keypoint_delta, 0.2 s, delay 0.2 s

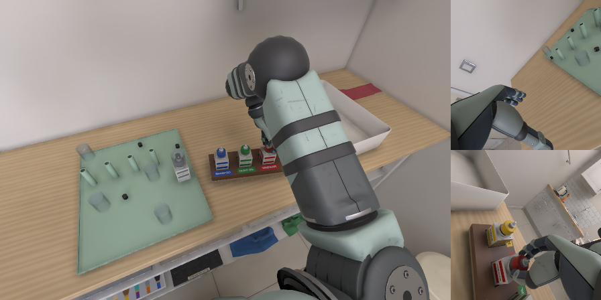R 142 498 457, 0 100 0, 65 0 -76, 25, tips 13 20 104, 21 58 105, 5 58 105, -8 36 47. L -493 394 82, 0 100 0, 54 0 -84, 81, tips 13 10 103, 18 -89 104, 3 -89 105, -11 -90 102. Base. Head -33 48. Camera 598, 0 75 66, 100 0 0

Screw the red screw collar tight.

R499499498472500472527500530t499494500i500505500m500507500r500499504 L499500499501500501501500501 B500500500
